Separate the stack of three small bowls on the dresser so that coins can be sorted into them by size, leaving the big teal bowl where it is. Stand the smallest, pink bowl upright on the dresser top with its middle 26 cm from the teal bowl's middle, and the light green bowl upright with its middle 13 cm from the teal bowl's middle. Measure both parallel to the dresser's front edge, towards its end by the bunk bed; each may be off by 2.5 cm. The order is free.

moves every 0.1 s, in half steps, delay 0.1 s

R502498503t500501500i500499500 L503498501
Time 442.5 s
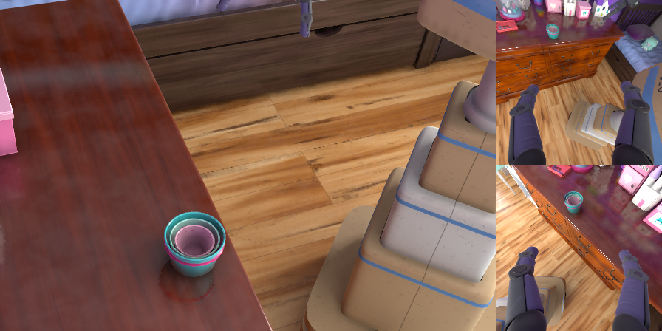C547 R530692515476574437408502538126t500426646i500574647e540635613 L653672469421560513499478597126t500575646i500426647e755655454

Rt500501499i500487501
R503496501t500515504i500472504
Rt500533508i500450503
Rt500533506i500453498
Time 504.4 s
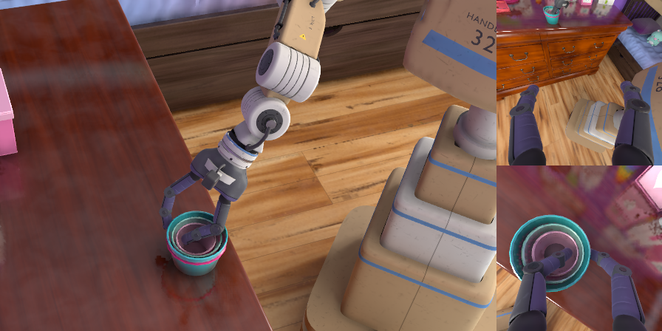C547 R502746442450579463419472551017t500483646i500517647e549679520 L653699469421560513499478597126t500575646i500426647e751686452

Rt500499500i500495500
Rt500499500i500495500
Ri500495500
Rt500504499i500498499
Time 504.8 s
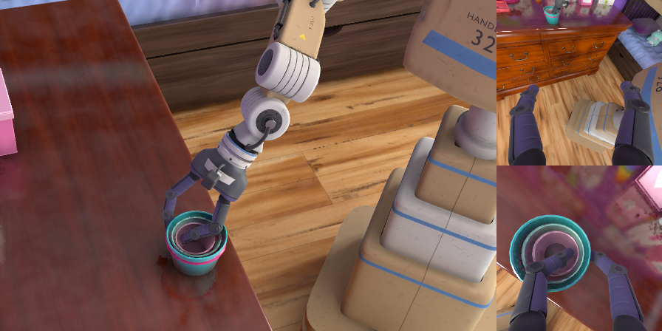C547 R501746442450579463419472551013t500483646i500512647e548679520 L653699469421560513499478597126t500575646i500426647e751686452

Rt500508498i500494497
R500498504499500498500t500511496i500490495
R499498505494500490500i500488494
R499496505486500480500i500487495
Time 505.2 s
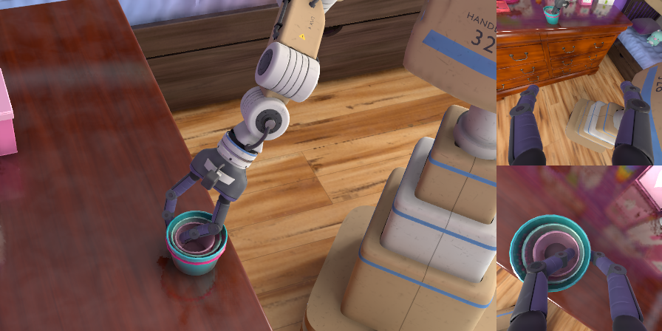C547 R501746442452579463418474552009t500486646i500511646e547679521 L653699469421560513499477597126t500575646i500426647e751686451

R499496505482500474500t500508497
R500496504482500474500
R500496504482500474500
R500496504482500474500t500508497
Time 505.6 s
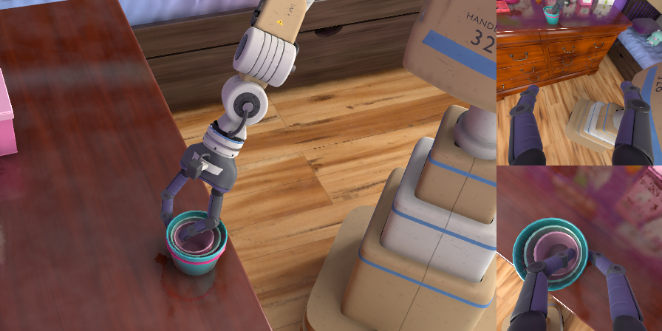C547 R501746442467582453416497554006t500487645i500510646e541680528 L653699469421560513499478597126t500575646i500426647e751686452

R500496504482500474500
R502496503481498472500i500490496
R502498503481498472500
R500498504482500474500
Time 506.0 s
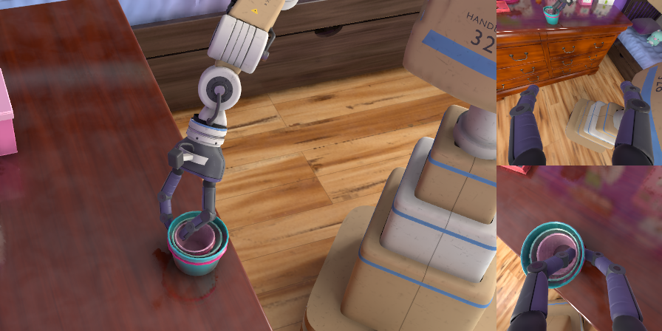C547 R501745442484580442417521552006t500487646i500509646e536683534 L653699469421560513499478597126t500575646i500426647e751686452

R501498506482500474500i500490496
R502498503482500474500
R502498503484500473500
R500498504482500474500i500491496
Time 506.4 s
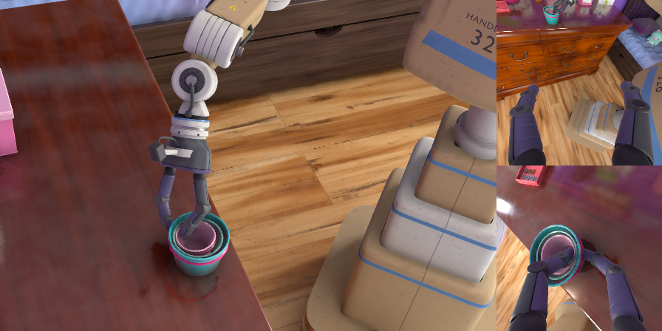C547 R501746442499573432424544548006t500486646i500509645e534687537 L653699469421560513499478597126t500575646i500426647e751686452

R500498504481500472500
R501496506483500475500
R503496505489498486500i500491497
Rt500509496
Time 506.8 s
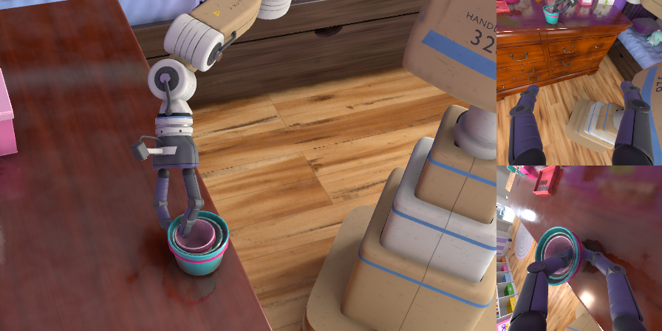C547 R501746442513564424434563542006t500486646i500509645e533692537 L652699469421561513499478597126t500575646i500426647e751686452

hold
hold
hold
hold
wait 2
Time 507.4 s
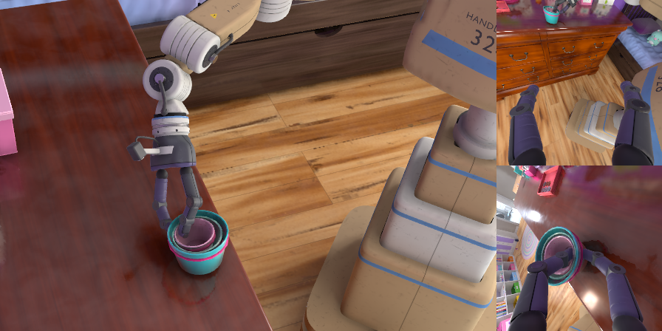C547 R501746442514563424435564541006t500486646i500509646e533692537 L653699469421560513499478597126t500575646i500426647e751686452

hold
hold
hold
hold
Rt500509496
Ri500491497
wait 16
Ri500492497
hold
hold
hold
hold
R508494502
R510494501t500508497i500494498
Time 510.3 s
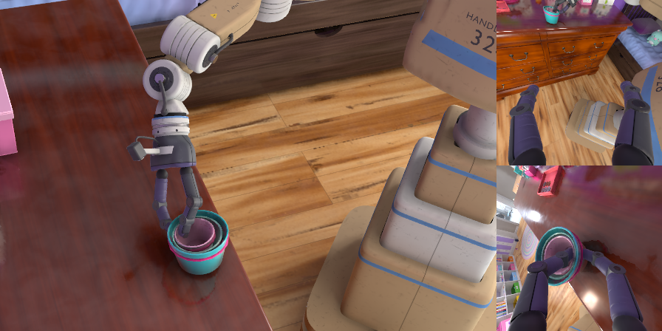C547 R501746442514563424435564541007t500486646i500509646e533692537 L652699469421561513499478597126t500575646i500426647e751686452

R509494499t500507497i500495499
R509494499
R512494500t500506497i500495498
Ri500495498
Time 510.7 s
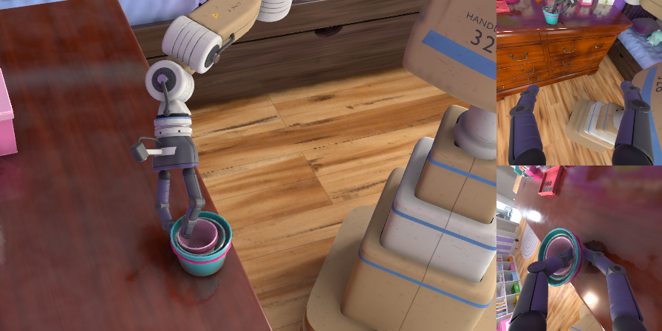C547 R502745442513563424435564541008t500487646i500511646e533692537 L653699469421560513499478597126t500575646i500426647e751686452

hold
hold
Rt500505498
hold
R507496503i500495499
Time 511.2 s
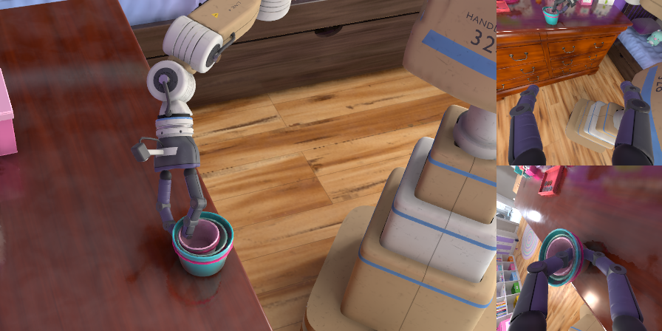C547 R502745442514563424435564541008t500486646i500511646e533692537 L653699469421560513499478597126t500575646i500426647e751686452

hold
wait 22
Ri500495498
hold
hold
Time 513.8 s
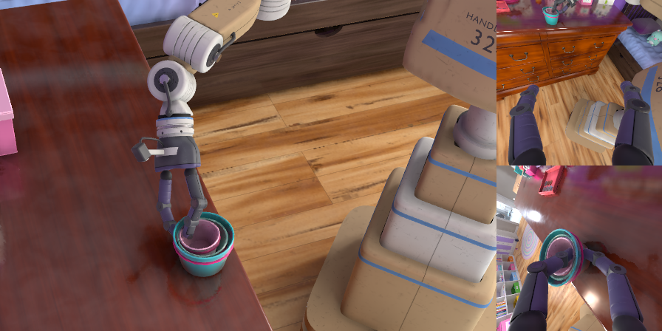C547 R503745442514563424435564541008t500486646i500511646e533692538 L653699469421560513499478597126t500575646i500426647e751686452

hold
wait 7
Rt500505498i500495499
R502496503t500504498i500496499
R500496504
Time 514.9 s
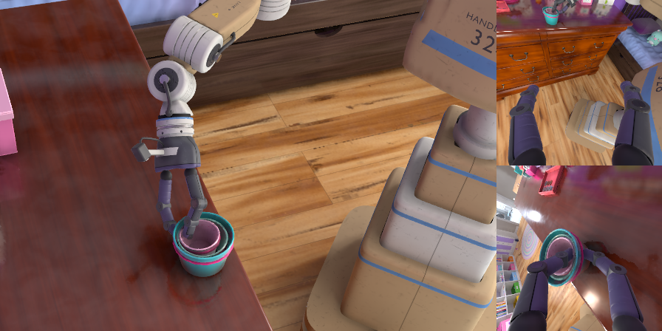C547 R502745442514563424435564541008t500486646i500511646e533692537 L653699469421560513499478597126t500575646i500426647e751686452

Ri500497499
R503494505
Rt500503499
R503496505
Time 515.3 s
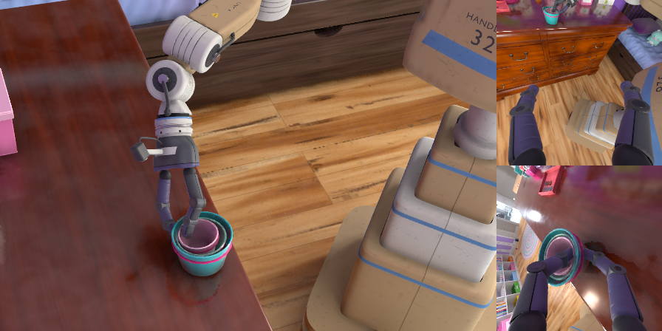C547 R502745442514563424435564541009t500486646i500511646e533692537 L653699469421560513499478597126t500575646i500426647e751686452

hold
hold
hold
Ri500498500
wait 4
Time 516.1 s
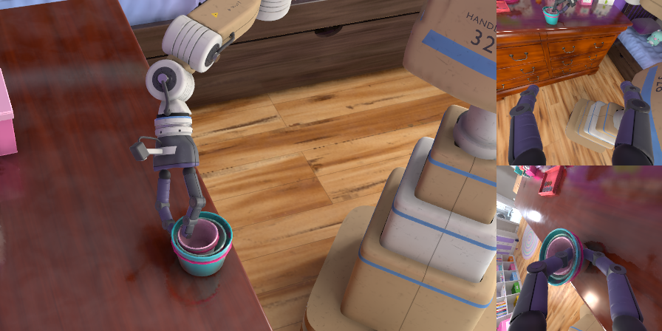C547 R502745442514563423435564541009t500486646i500511646e533692537 L653699469421560513499478597126t500575646i500426647e751686452

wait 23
Ri500497499
hold
hold
Ri500498499
hold
hold
hold
hold
hold
Rt500501500i500502500
hold
Rt500501500
Ri500502500
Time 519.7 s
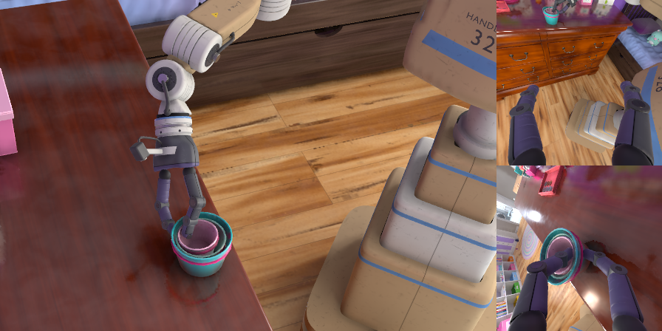C547 R502745442514563423435564541011t500485647i500513646e533692537 L653699469421560513499478597126t500575646i500426647e751686452

hold
Ri500502500
Ri500502500
Rt500501500
Ri500502500
hold
Ri500502500
hold
R502496503501502502500i500502500
R502494503506502510500
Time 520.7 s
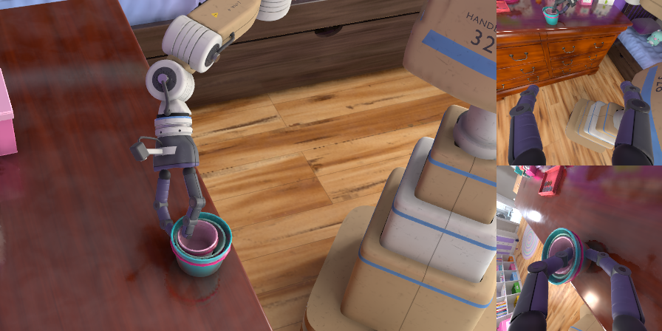C547 R502745442513563424435564541016t500485647i500518646e533692538 L653699469421560513499478597126t500575646i500426647e751686452

R503492505511500519500i500502500
R503492505515500521500i500502500
R505494504515500521500i500502500
R507494503516500523500i500502500
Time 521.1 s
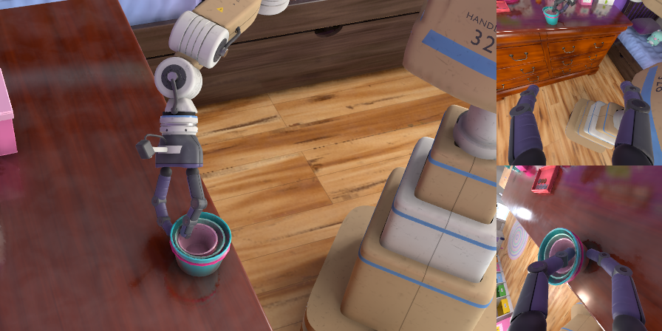C547 R501745442504570429427551546018t500485647i500520646e533687537 L653699469421560513499478597126t500575646i500426647e751686452

R504494502516500523500i500503500
R505492501514500524500
R505492501514500524500i500503500
R505494504516500523500
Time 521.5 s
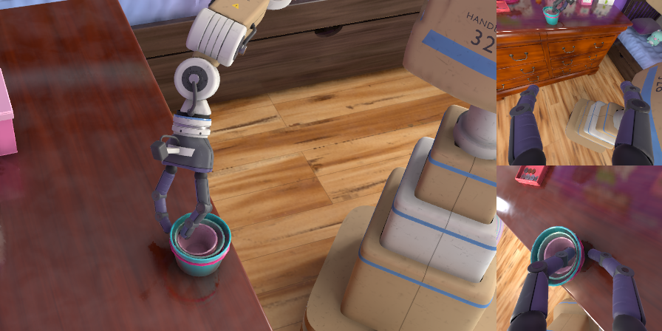C547 R501744442491577437420531551021t500485647i500522646e535683535 L653699469421560513499478597126t500575646i500426647e751686452

R505494501516500523500
R505494501514500524500
R505494501514500524500
R505494501515502521500
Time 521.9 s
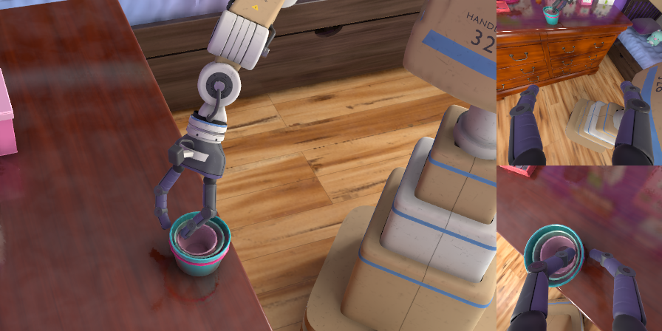C547 R502743442477581446416511553022t500485647i500524646e539679531 L653699469421560513499478597126t500575646i500426647e751686452

R505494501515502521500
R505494501514500524500
R505496501514500524500
R505496501516500523500
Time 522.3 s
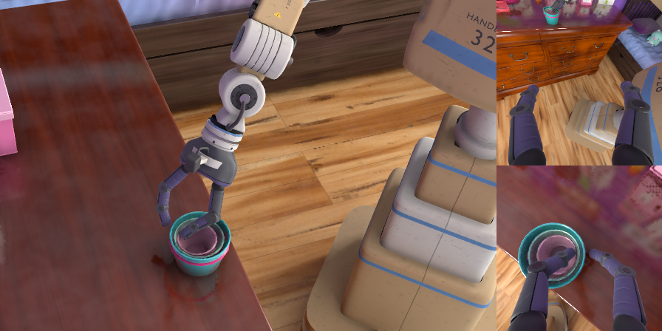C547 R502743442463581455416491553022t500485647i500524646e544677525 L653699469421560513499478597126t500575646i500426647e751686452

R505496501516500523500
R507498503514502524500
R505498504513502522500
R502496503508500514500
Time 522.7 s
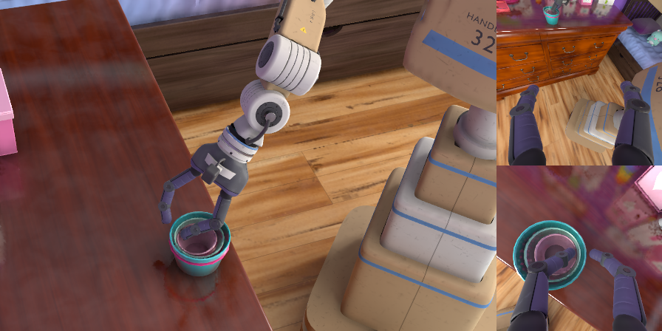C547 R502743442448578464419470551022t500486647i500524646e551677519 L653699469421560513499478597126t500575646i500426647e751686452

hold
hold
hold
hold
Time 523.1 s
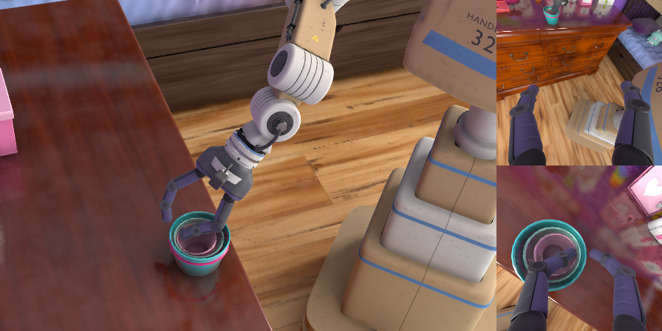C547 R502742442445577466421466550022t500486647i500524646e552678518 L653699469421560513499478597126t500575646i500426647e751686452

hold
R500500504
R499500505
hold
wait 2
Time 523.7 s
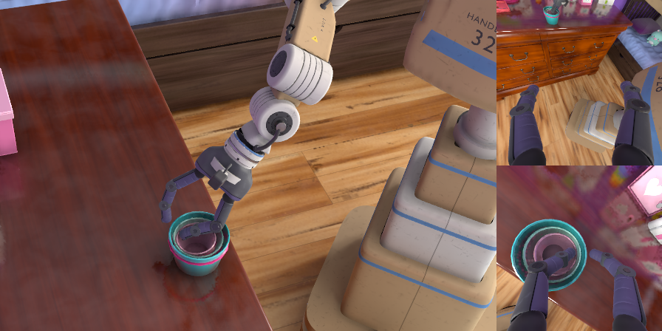C547 R502743442445577466421466550022t500486647i500524646e552678518 L653699469421560513499478597126t500575646i500426647e751686452

R503498501493500488500
R504498495486500476500
R502496499489500481500
R502496503
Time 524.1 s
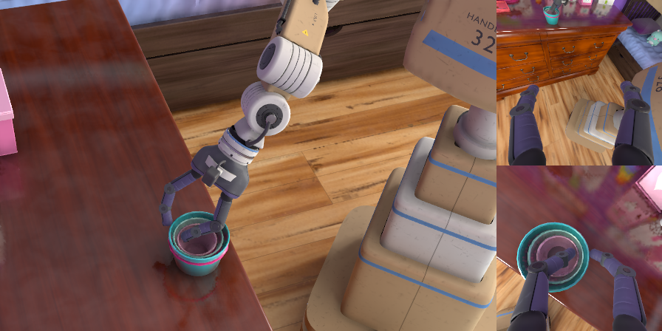C547 R502743441454580461418478552022t500486647i500524646e549678520 L653699469421560513499478597126t500575646i500426647e751686452

hold
hold
hold
hold
Rt500499499i500513501
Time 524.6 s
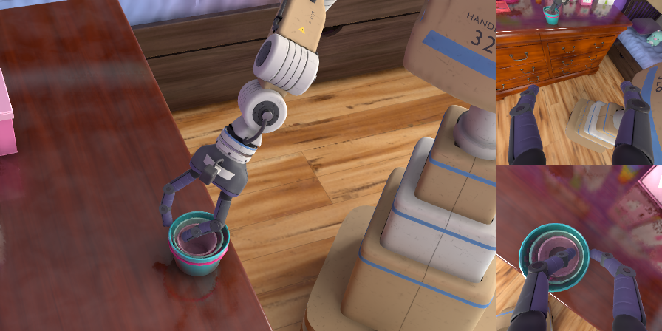C547 R503743441455580461417479552022t500486647i500524646e549678520 L653699469421560513499478597126t500575646i500426647e751686452

Ri500514501
Rt500499500i500513501
Ri500512499
Ri500510499
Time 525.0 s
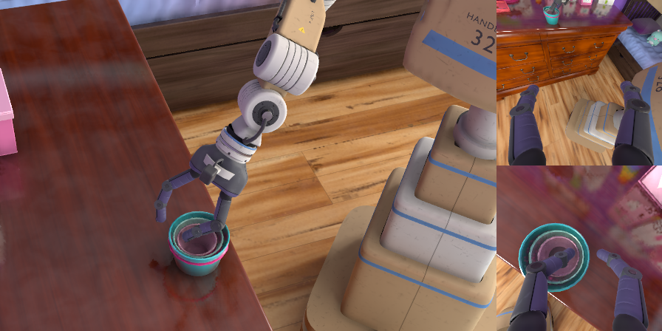C547 R502743441455580461417479552038t500485646i500539647e549678520 L653699469421560513499478597126t500575646i500426647e751686452

hold
Ri500503500
hold
hold
R503506501491500489500
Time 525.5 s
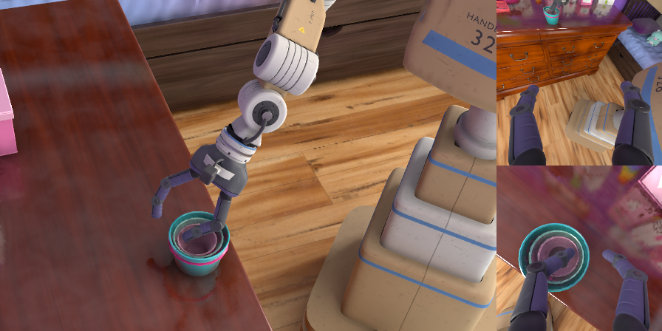C547 R502743441455580461417479552044t500485646i500546647e549678520 L653699469421560513499478597126t500575646i500426647e751686452

R501514497484500477500
R502520499482500474500
R503520501482500474500
R504522502484500477500
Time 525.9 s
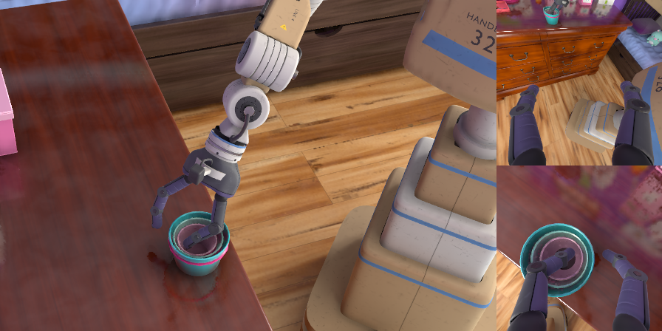C547 R503747439469582451416500554044t500485646i500546647e543681525 L653699469421560513499478597126t500575646i500426647e751686452

R500518504488500484500
R498512504495498491500
R497506502498498497500
R497500502
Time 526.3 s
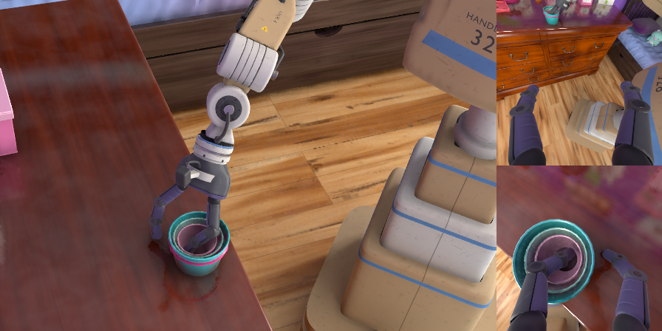C547 R503750439476581447416510553044t500485646i500546647e541684527 L653699469421560513499478597126t500575646i500426647e751686452

R495500503
R493500504t500500499
R493500504
Rt500502499
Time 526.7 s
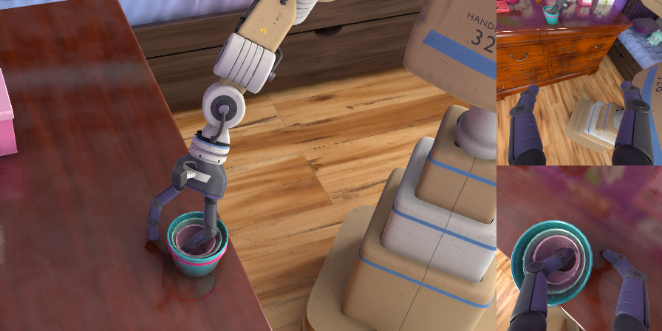C547 R501751439477581447416510553046t500483646i500546647e542685526 L653699469421560513499478597126t500575646i500426647e751686452

Rt500503499
Rt500504499
Rt500505500
hold
hold
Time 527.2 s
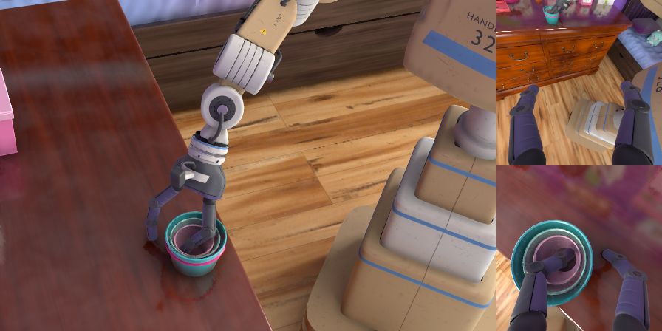C547 R501750439477581447416510553043t500486646i500546647e542685525 L653699469421560513499478597126t500575646i500426647e751686452

R499496505t500502501
R499494505t500500501
R499492505t500499500
R500490504t500497499
R502490503t500498498
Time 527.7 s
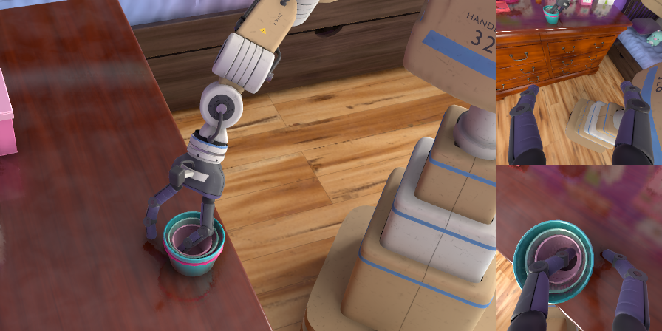C547 R500750439476581447416510553044t500485647i500546647e542684525 L653699469421560513499478597126t500575646i500426647e751686452

R502490503t500498498
R502490503t500500499
R503490505t500501500
Rt500501501
